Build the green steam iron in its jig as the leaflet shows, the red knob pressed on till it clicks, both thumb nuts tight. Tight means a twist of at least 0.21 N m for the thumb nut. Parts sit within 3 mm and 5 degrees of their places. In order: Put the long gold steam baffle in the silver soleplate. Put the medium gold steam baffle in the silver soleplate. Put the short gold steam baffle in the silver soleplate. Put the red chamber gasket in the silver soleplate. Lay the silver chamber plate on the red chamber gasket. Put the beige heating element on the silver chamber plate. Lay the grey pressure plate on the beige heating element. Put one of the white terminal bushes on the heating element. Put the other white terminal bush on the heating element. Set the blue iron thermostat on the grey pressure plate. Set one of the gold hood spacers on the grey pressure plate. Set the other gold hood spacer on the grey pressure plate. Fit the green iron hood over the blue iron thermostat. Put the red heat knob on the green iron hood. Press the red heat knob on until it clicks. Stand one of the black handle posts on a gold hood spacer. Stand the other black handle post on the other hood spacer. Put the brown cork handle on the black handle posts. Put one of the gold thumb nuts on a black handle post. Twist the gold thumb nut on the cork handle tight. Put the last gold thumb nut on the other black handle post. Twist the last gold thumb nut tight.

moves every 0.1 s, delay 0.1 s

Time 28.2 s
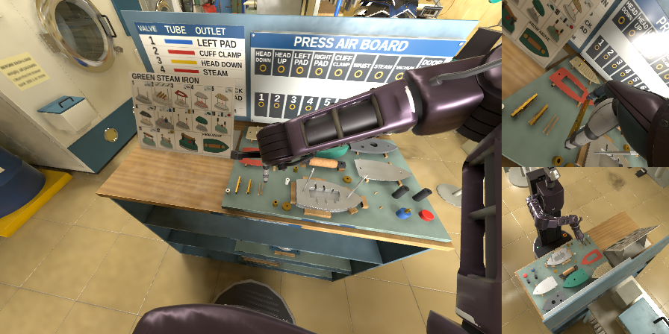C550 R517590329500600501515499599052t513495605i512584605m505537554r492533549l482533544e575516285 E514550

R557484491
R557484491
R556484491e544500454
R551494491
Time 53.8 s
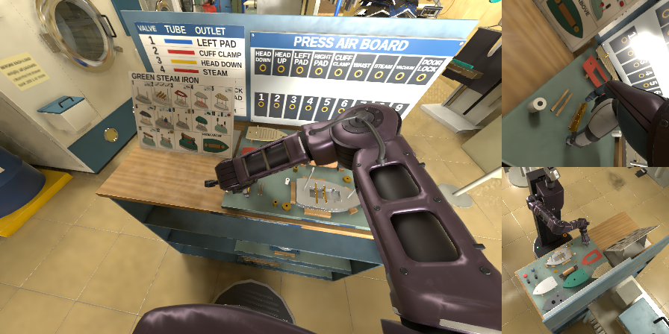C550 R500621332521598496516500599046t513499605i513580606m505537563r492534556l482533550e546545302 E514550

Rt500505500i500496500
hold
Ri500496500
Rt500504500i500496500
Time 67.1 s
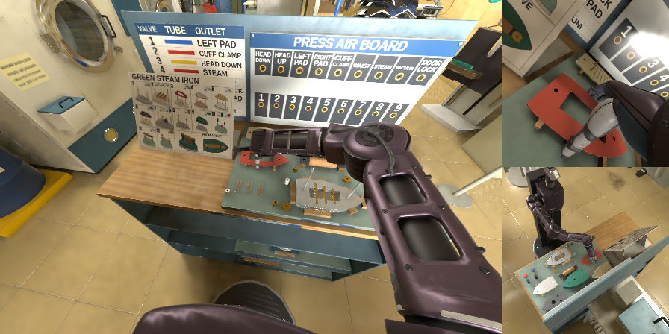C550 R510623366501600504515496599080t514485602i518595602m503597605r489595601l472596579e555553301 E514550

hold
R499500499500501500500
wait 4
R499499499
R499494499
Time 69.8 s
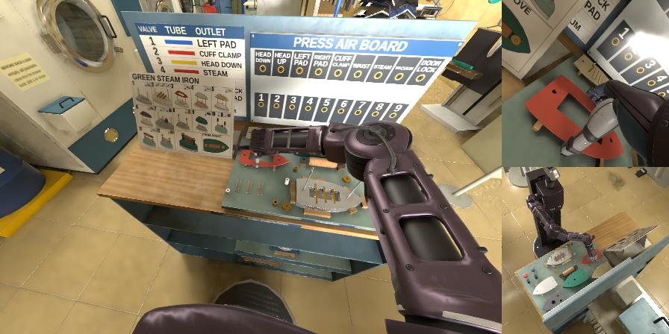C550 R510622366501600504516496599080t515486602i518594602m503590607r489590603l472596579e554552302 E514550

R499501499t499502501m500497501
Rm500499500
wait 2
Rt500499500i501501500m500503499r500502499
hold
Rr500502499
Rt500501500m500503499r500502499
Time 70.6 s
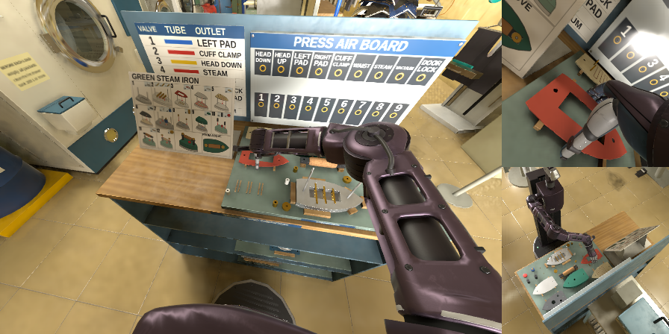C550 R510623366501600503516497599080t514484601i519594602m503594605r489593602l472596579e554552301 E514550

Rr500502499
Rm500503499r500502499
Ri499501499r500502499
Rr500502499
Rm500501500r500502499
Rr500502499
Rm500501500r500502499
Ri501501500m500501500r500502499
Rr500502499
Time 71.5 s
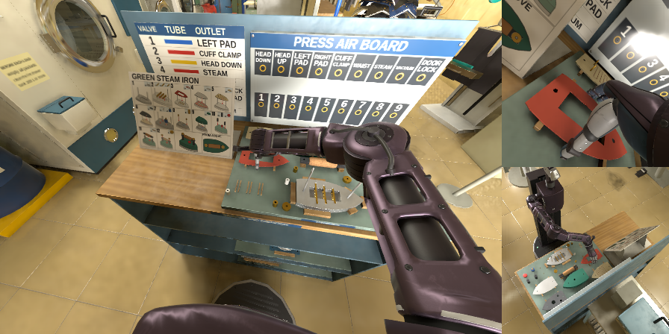C550 R510623366501600504516496599080t514484601i518594602m503597604r489597599l472596579e554552301 E514550

R499496498i502508496m500505499r500504498
R499490496i501508495
R499483495i500505497m500504499
R499480496
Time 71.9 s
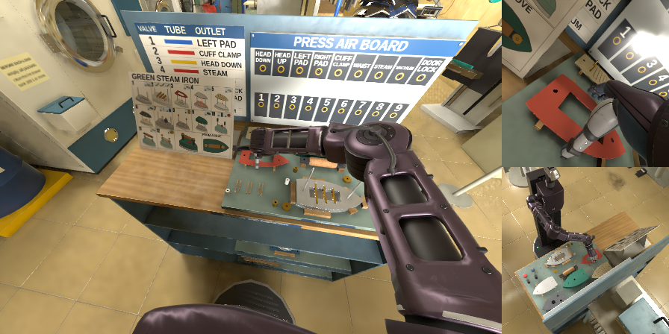C550 R510620365501600503516496599080t514485601i520600599m503602604r489601598l472596579e556550301 E514550

R499483498m501501499
hold
hold
hold
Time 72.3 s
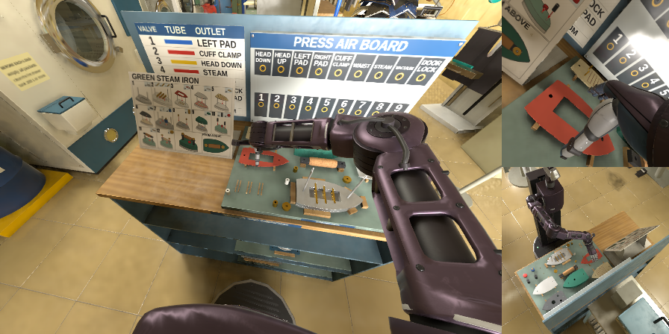C550 R509615365501600503516496599080t514485601i519598600m503603603r489602597l472596579e556547301 E514550

R499487499
R499474499
R500459499
R499451499
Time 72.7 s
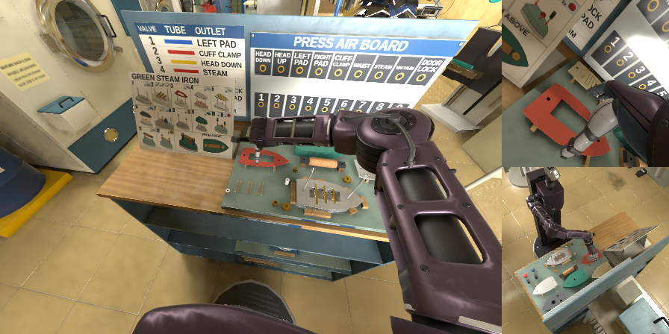C550 R509609364501600504516496599080t514485601i519598600m503603603r489602597l472596579e557542300 E514550

R499446499
R499447499
R499456499
R499467499
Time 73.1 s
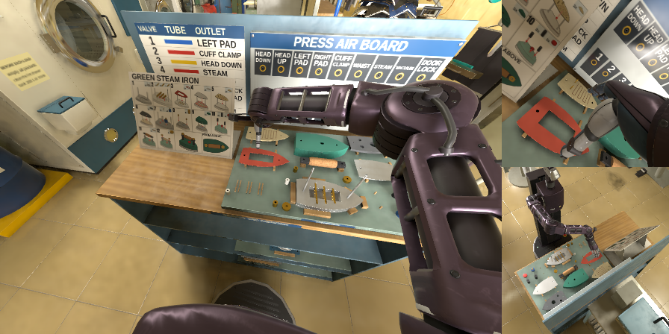C550 R510589365501600504516496599080t514485601i519598600m503603603r489602597l472596579e558531298 E514550

R499482499
hold
hold
hold
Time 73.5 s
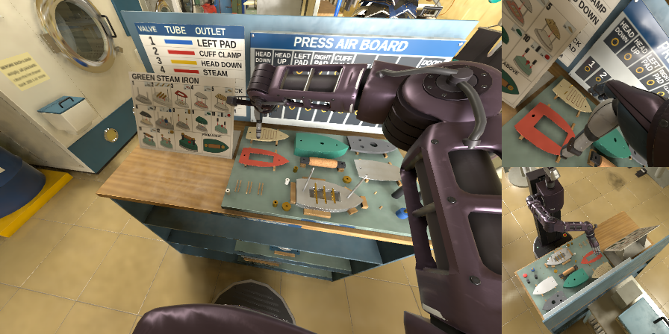C550 R509583365501600503516497599080t514485601i519599600m503603603r489602597l472596579e558529297 E514550

Rt498499500
Rt498501501
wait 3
Ri500502499
hold
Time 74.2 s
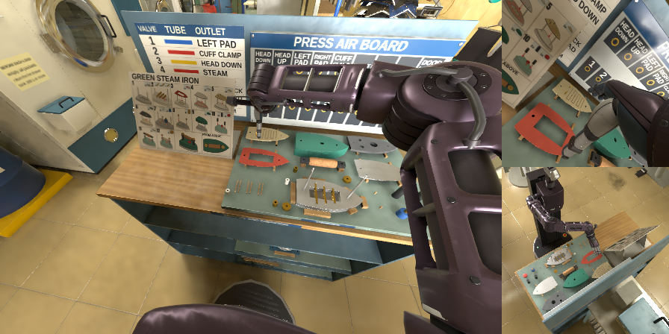C550 R509583365501600503516497599080t513486602i519599600m503603603r489602597l472596579e558529297 E514550

hold
hold
R499513500
R499528501
R499544501
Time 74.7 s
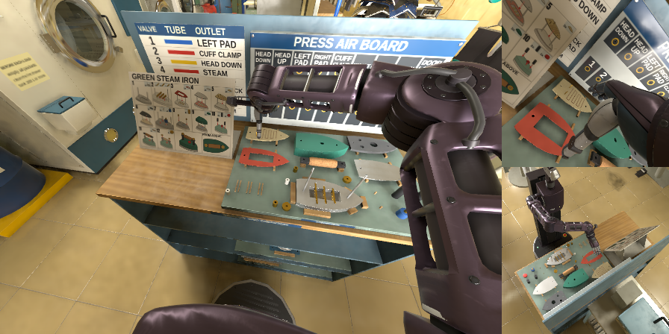C550 R510586365501600503516496599080t513486602i519601599m503603603r489602597l472596579e558532298 E514550

R499552501
R499556501
R499553501
R499541501
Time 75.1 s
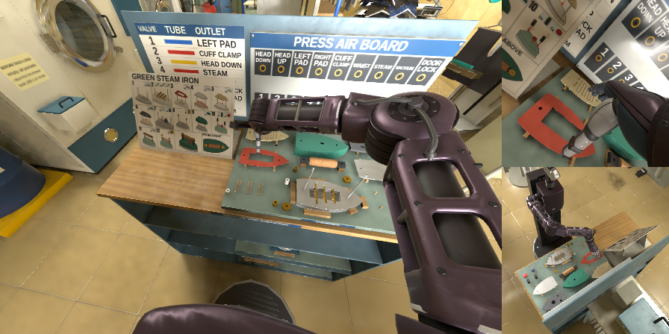C550 R509606366501600503516497599080t513486602i519601599m503603603r489602597l472596579e556544300 E514550

R499527500
R499513499
hold
hold
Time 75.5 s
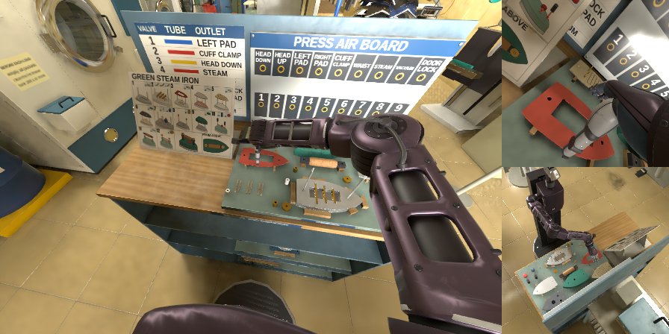C550 R509616366501600503516497599080t513486602i519601599m503603603r489602597l472596579e555548301 E514550

hold
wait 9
R500508498500501500500t500501501i500501500
R500515497500503500500
R499519497
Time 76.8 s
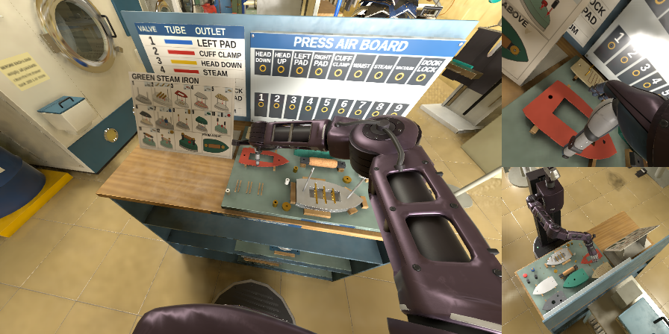C550 R510619366501600503518497598080t513487602i519600599m503603603r489602597l472596579e555550301 E514550

R499516498
R499510499i500501499
R499503499
Rt501501500
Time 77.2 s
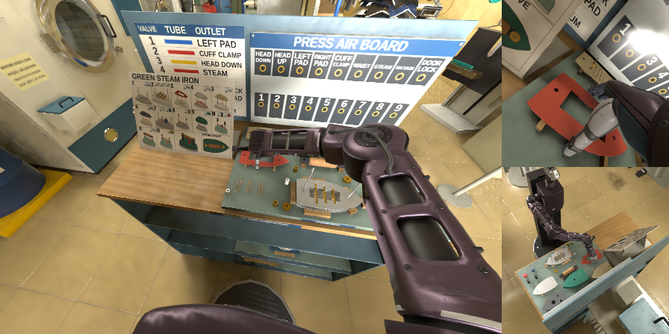C550 R510623365501600503519497598080t512486602i519598600m503603603r489602597l472596579e554553302 E514550

Ri500501499
Rt500501500
Rt499500500i499498501m500498501r500498501
R499500499
Rt501501501i500499501m500498501r500498501
Rm500497501r500498501
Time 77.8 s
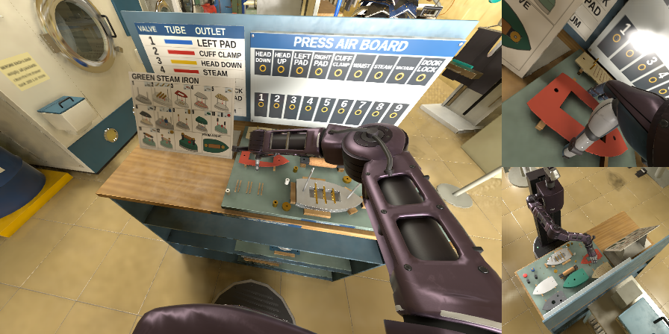C550 R509623365501600503519497598080t512486602i518596601m504601604r489600598l472596579e554553301 E514550

Rt502501500r500498501
Rt503500500m500497501r500498501
Rt502500500m500497501r500498501
Rr500498501
Ri499499501m500497501r500498501
Ri500498501r500498501
Rm500497501r500498501
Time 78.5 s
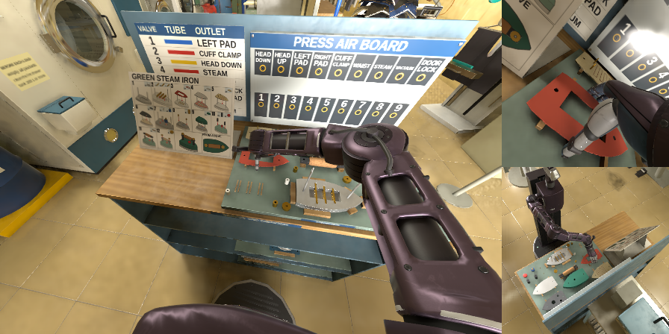C550 R509623365501600503518497598080t513486602i518596601m504596605r489596600l472596579e554553301 E514550

Rr500498501
Rt502501500i500499500m500497501r500498501
Rm499497501r500498501
Rt502501501r500498501
Rt500502501i500501500m499498500r500498501
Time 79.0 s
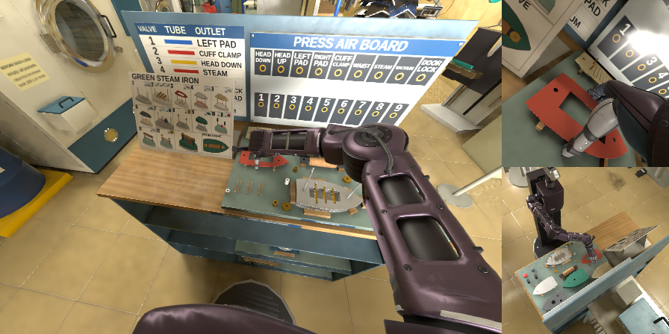C550 R509623365501600504518496598080t515485601i518594602m503594606r489593602l472596579e554553301 E514550

Rm500499500r500498501
Rt499502501
Rt500501500i500499500
R499499499
R499495499
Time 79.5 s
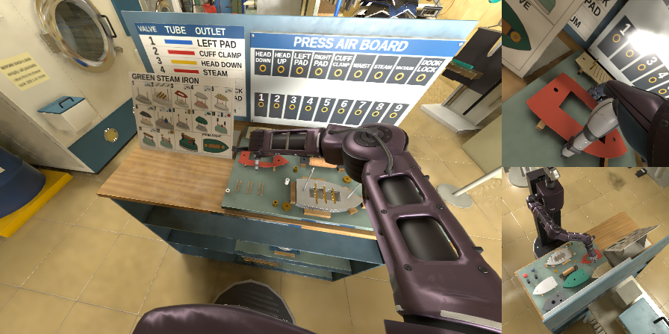C550 R509623365501600503519497598080t514486602i518595601m503594606r489591603l472596579e554553302 E514550

R499489499
R499485500
R499485499
R499491499
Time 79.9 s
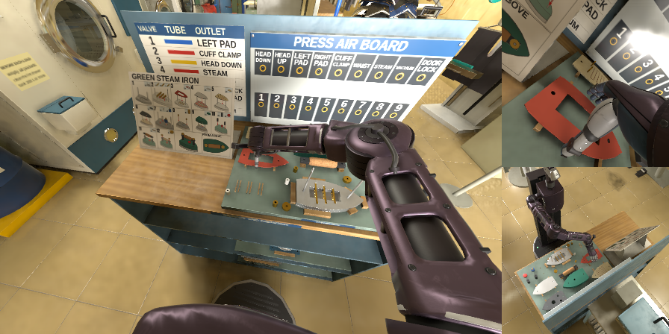C550 R509618365501600503519496598080t514486602i518595602m503593606r489591603l472596579e555550301 E514550

hold
R500499500
hold
hold
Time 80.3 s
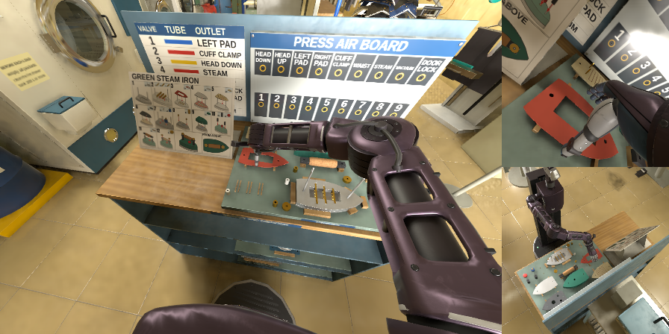C550 R509618365501600503519497598080t514486602i518595602m503593606r489591603l472596579e555550301 E514550

hold
R499505499
R499510499
R499513499
R499512499
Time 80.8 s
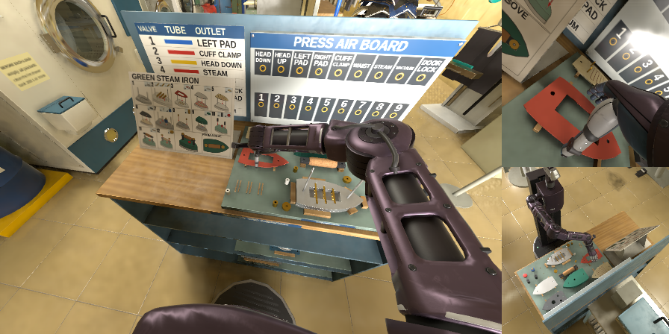C550 R509621365501600503519497598080t514486602i518595602m503593606r489591603l472596579e554552301 E514550

R499507499
R499503499t501500500
hold
hold
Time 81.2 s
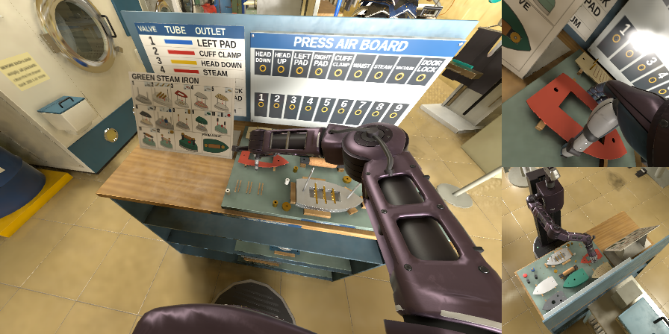C550 R509623365501600503519497598080t515486601i518595601m503593606r489591603l472596579e554553302 E514550

hold
Ri500502499m501503499r500502499
hold
Rr500502499
Rm500503499r500502499
Rr500502499
Rm500503499r500502499
Rr500502499
Rm500502499r500502499
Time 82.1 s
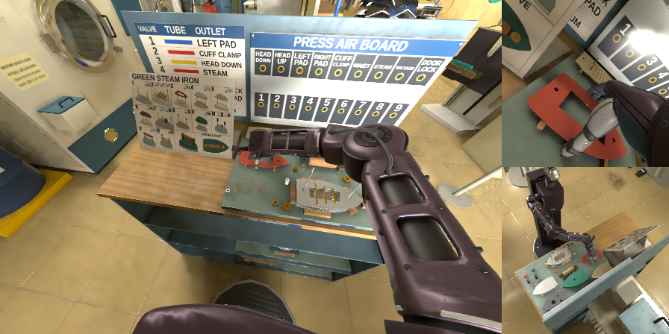C550 R509623365501600503519497598080t515486601i518597600m504600604r489596600l472596579e554553301 E514550

Rm500502499r500502499
Rm500502499r500502499
Rm500502499r500502499
Rm500502499r500502499
Rr500502499
R499496498i501504498m500502500r500504498
R499490496
R499483495t501500500
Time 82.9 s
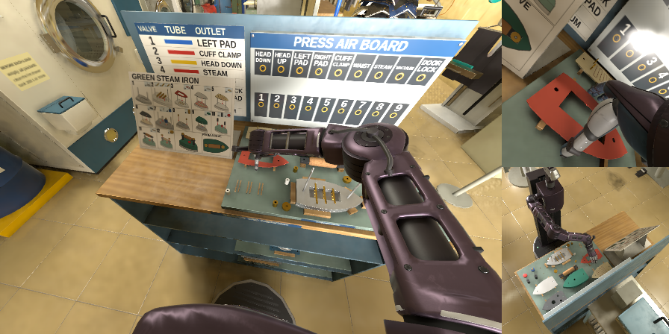C550 R509622365501600503519497598080t515486601i519599599m504604602r489601598l472596579e555552301 E514550

R499480496
R499483498
R499491499
R499497499
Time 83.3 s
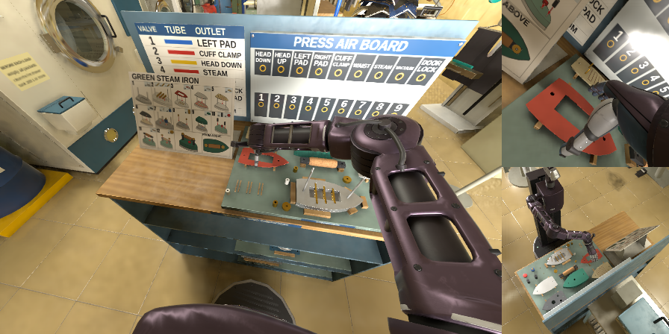C550 R509616364501600504519496598080t516486601i519600599m504604603r489602597l472596579e556548301 E514550

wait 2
Rt497497499
Rt497500501
Rt497501501
hold
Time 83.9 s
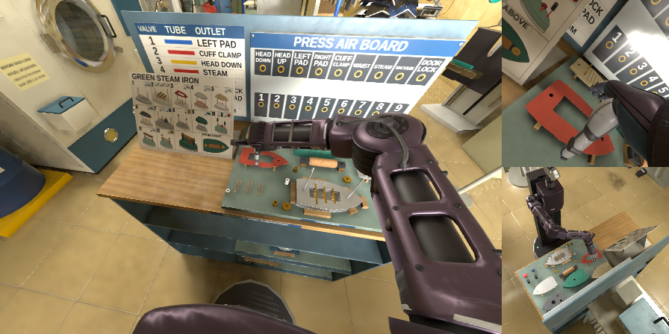C550 R509615364501600503519497598080t513485602i519600599m504604603r489602597l472596579e556548301 E514550

hold
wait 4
R499507501500502500500i499499501
R498514502500504500500
R498518501i500499500
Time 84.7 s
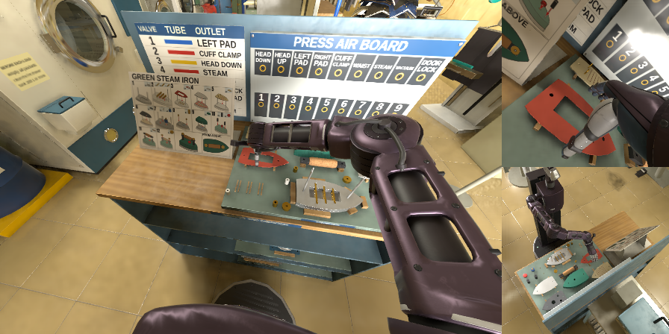C550 R509618365501600503521497598080t513486602i519600599m504604603r489602597l472596579e554550301 E514550

R499516500i500501499
R499510499
Ri500502499
hold
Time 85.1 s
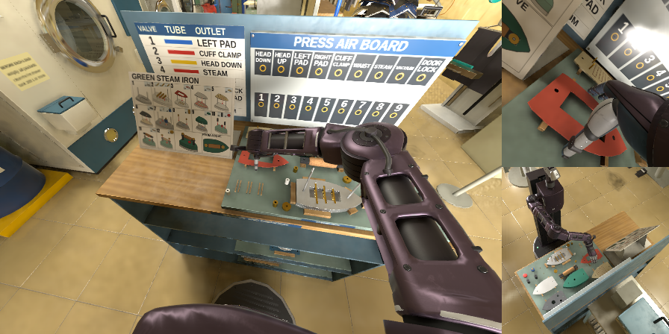C550 R509622365501600503522497598080t513486602i519598600m504604603r489602597l472596579e553553302 E514550

hold
Ri499496502m499496502r500496502
Ri500496502
Ri500496502m499496502r500496502
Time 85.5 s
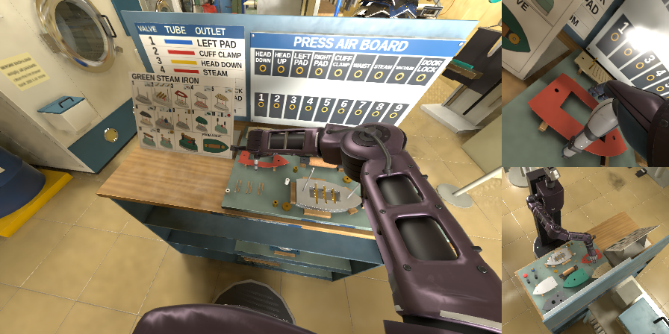C550 R509622365501600503522497598080t513486602i518597601m503601604r489599599l472596579e553553302 E514550

Ri500496502m500496501r500496502
Rm500496501r500496502
Rm500496501r500496501
Rt501502501i500497502m500496501r500496501
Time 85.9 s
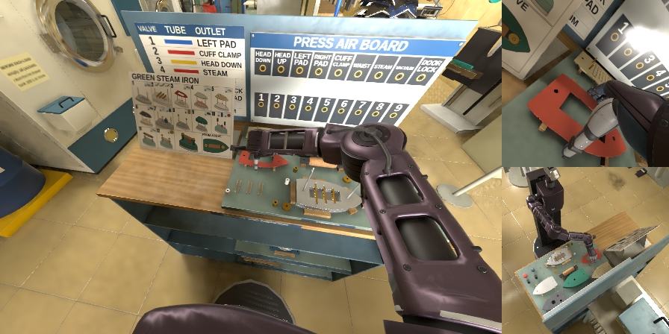C550 R509622365501600503522497597080t513486602i518595602m503596605r489594601l472596579e553553302 E514550

Rm500496501r500496501
Rt501503501m500496501r500496501
Rm500496501r500496501
Rt501504501m500496501r500496501
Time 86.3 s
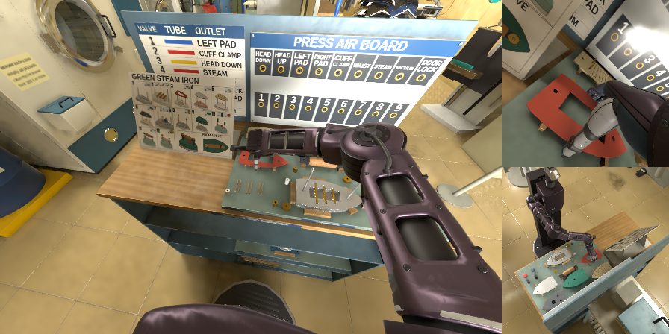C550 R509622365501600503522497598080t513486602i518594602m503592607r489591602l472596579e553553302 E514550

Rt500505502m500496501
Rt499506502m501496501r501496501
Rt498506502
hold
R499498499
R499495499
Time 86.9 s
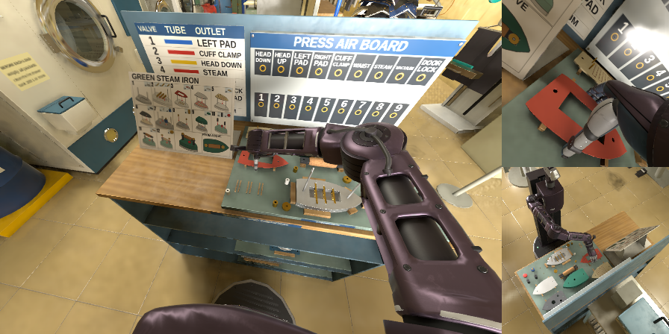C550 R509622365501600503522497597080t513486602i518593602m504590607r489589602l472596579e553553302 E514550

R499489499
R500484499
R500485499
R499492499
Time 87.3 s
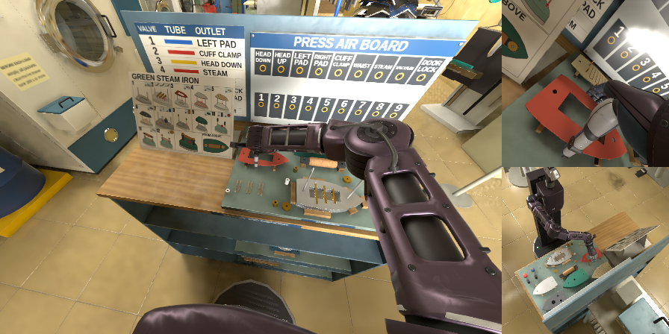C550 R509618365501600503522497598080t513486602i518593603m504590607r489589602l472596579e554550301 E514550

hold
hold
hold
hold
R509492494
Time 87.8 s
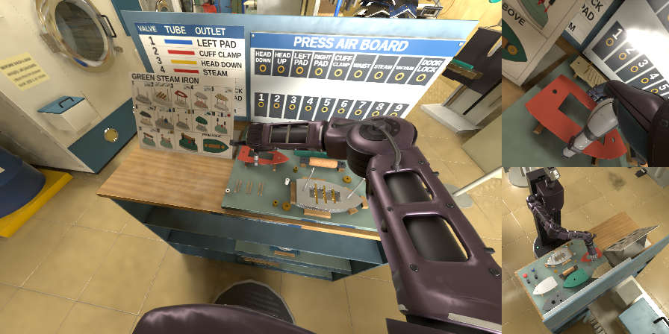C550 R509617365501600503522497597080t513486602i518593603m504590607r489589602l472596579e554549301 E514550

R520483488
R533474481e537474488
R540470477500499500500e542470483
R543467475
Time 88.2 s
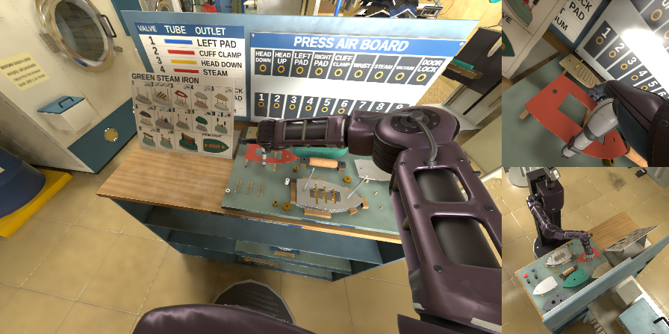C550 R520608359501600504522496598080t513486602i518593603m504590607r489589602l472596579e567540297 E514550

R543467475500498501500
R543467475
R543467475499498500500
R543467475
